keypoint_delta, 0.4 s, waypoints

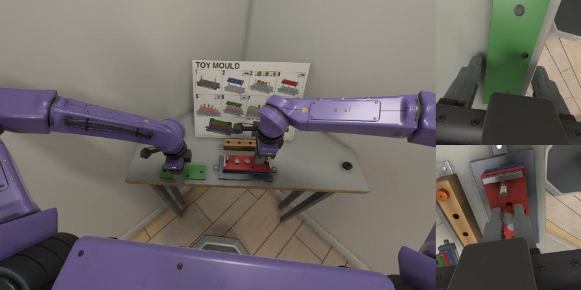R 141 508 294, -1 100 1, -5 1 -100, 17. L -132 571 280, 0 100 0, -4 0 -100, 69. Base. Camera 1422, 0 83 56, 100 0 0

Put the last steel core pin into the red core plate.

R498502501501501481502500514
